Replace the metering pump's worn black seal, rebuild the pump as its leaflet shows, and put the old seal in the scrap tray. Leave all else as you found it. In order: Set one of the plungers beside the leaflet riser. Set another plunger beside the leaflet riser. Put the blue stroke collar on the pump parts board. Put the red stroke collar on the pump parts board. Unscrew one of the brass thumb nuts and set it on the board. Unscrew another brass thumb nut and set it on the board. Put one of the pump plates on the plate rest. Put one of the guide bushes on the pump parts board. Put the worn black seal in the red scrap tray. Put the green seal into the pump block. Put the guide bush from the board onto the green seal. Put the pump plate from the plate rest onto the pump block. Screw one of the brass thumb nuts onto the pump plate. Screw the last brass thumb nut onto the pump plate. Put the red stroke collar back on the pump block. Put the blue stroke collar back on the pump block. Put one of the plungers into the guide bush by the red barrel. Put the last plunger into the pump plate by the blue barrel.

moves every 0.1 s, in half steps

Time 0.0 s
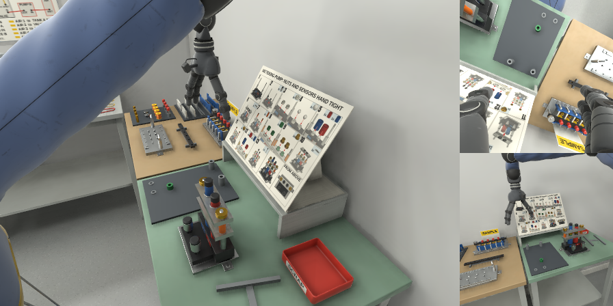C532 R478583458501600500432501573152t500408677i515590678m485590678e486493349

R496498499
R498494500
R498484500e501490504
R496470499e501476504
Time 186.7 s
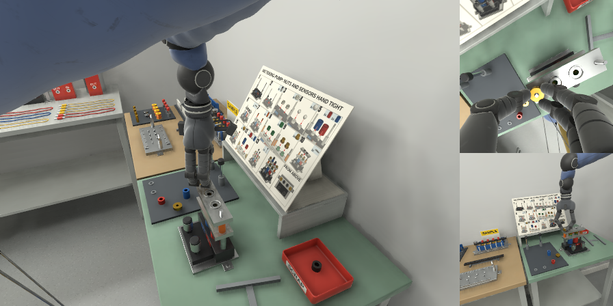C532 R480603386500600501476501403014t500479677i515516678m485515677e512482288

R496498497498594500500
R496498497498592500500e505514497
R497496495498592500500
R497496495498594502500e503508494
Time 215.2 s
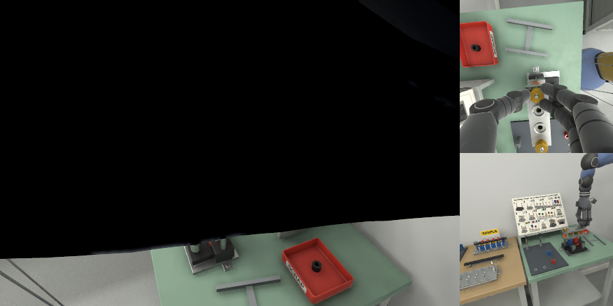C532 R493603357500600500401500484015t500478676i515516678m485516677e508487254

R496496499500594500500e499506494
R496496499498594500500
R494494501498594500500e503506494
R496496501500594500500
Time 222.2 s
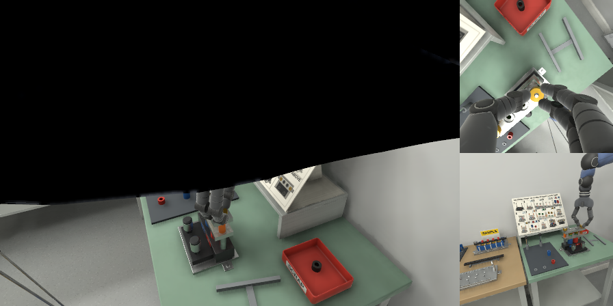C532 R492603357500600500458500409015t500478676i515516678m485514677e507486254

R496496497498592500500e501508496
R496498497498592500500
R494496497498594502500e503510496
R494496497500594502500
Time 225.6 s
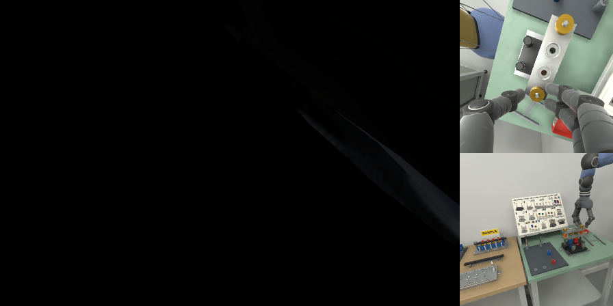C532 R492603357500600500578500563034t500469677i515525678m485525679e508490254

Rt500504499
hold
R498492500t500502500i500498500m500499500
R496474501500498500500
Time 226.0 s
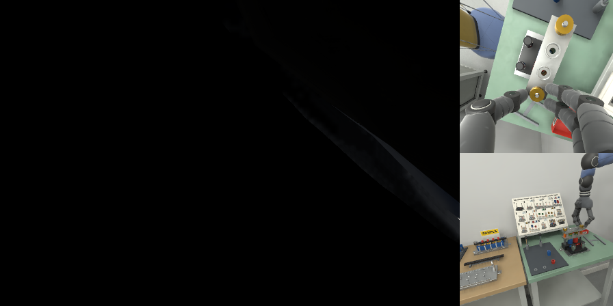C532 R492603357500600500578500563029t500474677i515525678m485525679e508490253

R491458507500490500500
R479452519500470500500
R464458534500446500500
R451478550500424500500e504466560
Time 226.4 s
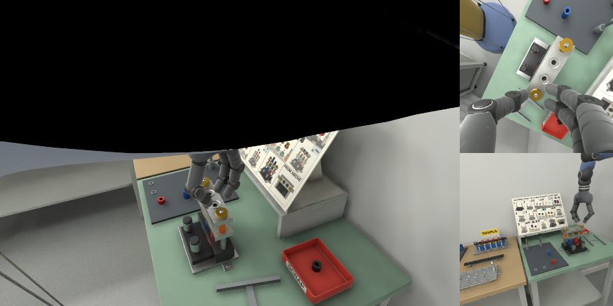C532 R488594361500600500561500579027t500475677i515523678m485524679e508485257

R443500559500408502500e507468576
R439512560500402502500e510478581
R439514560502402502500e510488581
R439516558501402504500e508490581
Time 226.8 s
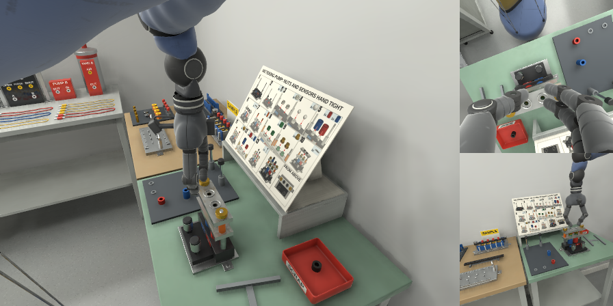C532 R476596374499600499492501600027t500475677i515523678m485524679e509477277

R439516558503402505500e502490584
R437514560504402503500e502494584
R437514562504402503500e501496585
R439518560503404505500e498498585
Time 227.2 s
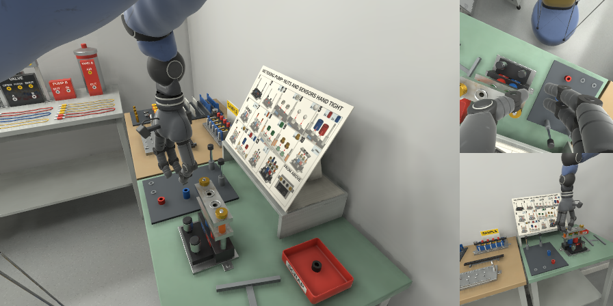C532 R462600388498600498426500567027t500475677i515523678m485524679e509474299

R441520561505404505500e494500584
R439528560505402505500e493506588
R439542557506406503500e495518590
R446560552506416503500e497534589
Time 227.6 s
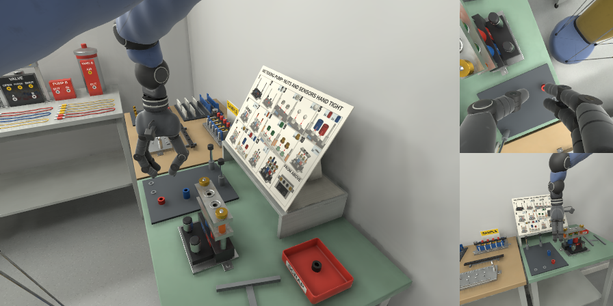C532 R449607401496600497400496499027t500475677i515523678m485524679e507474321

R458576542506432503500e501546577
R471586525504456503500e508558560
R483582513504476501500e511560542
R493562503502490500500
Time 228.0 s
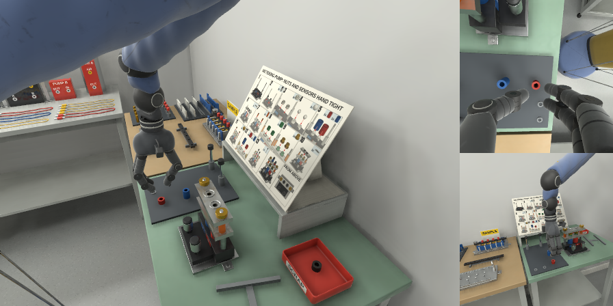C532 R443625408495600497408495462026t500475677i515523678m485524679e507485337

R496540499502498500500
hold
R496502497
hold
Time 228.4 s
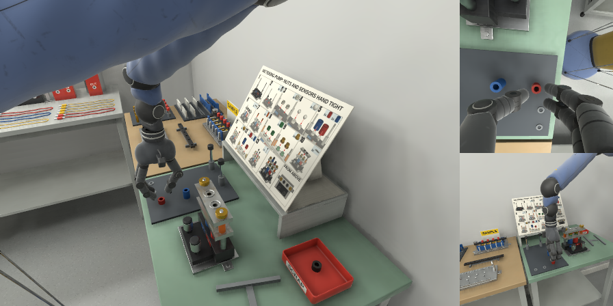C532 R443631408495600498408494461026t500475677i515523678m485524679e508489339

hold
hold
hold
R500498500
hold
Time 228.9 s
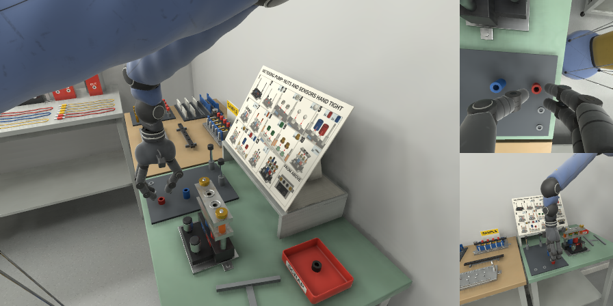C532 R443631408495600498408495461026t500475677i515523678m485524679e508489339

hold
R498514500
R498528500t500505500i500495500m500495500
R500530502t500506500m500494500
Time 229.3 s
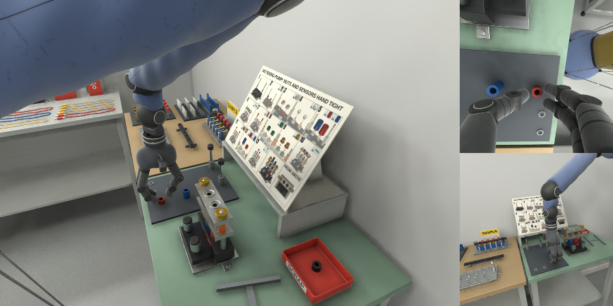C532 R443635408495600498408494461022t500477677i515521678m485522679e508492340

R498524502t500506500i500494500m500494500
R496514499t500506500i500494500m500494500
Rt500506500i500494500m500494500
Rt500501500i500498500m500493500
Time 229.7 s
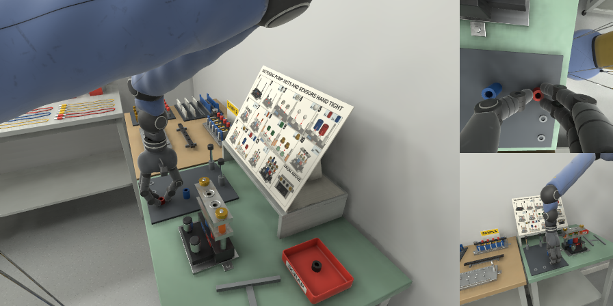C532 R443638408495600498408495461011t500482678i515516679m485516679e509495341

Rt500504498i500497498m500496498
Rt500508496i500495497m500495497
hold
R498496500
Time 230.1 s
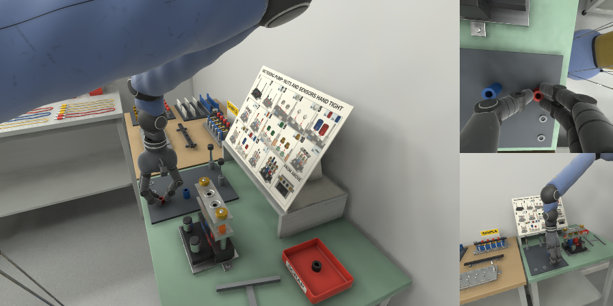C532 R443638408495600498408495461010t500483676i515515677m485516678e509495341

R498478500m500494498e497482491
R498456500
R498432500
R500414498e492444464
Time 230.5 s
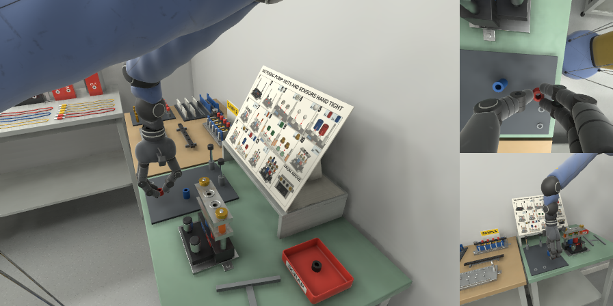C532 R444627407495600498408495461009t500484676i515515677m485516678e508488337

R508404491m500493497e490436452
R515402482t500508497i500495499m500492497e492440438
R529408471t500509497e497448420
R543418461e502458407
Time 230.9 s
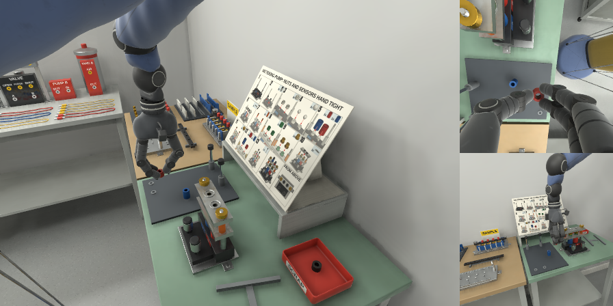C532 R449606402495600499408495461009t500484676i515515678m485516678e506474324

R555434451m500492497e503472401
R563450442i500494498e506486394
R567466439e509500392
R572476435e508508394
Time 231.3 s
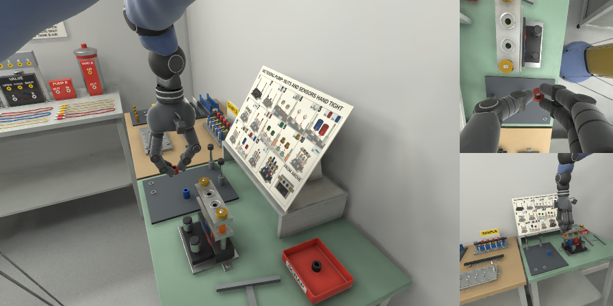C532 R464597389495600499408495461009t500484676i515514678m485516678e507470300

R572482433e506512397
R572486433e503516401
R572488435e500520405
R570490435e497522410
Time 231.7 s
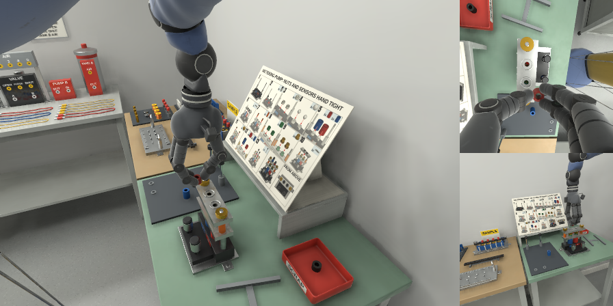C532 R480594375494600499408494461009t500484676i515514678m485516678e507473277

R558502445e498524431
R544516459e502526454
R524528478e508526479
R507530493e509520497
